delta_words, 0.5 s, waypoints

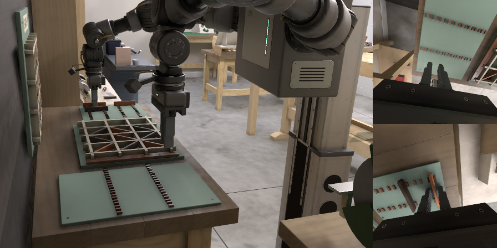R -365 420 1569, 0 100 -1, -32 1 95, 18. L -32 301 825, 0 100 0, -33 0 95, 15. Camera 437, 1 30 95, 100 -4 0

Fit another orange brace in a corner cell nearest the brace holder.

R up 1 tipaway 0 close 18 L right 0
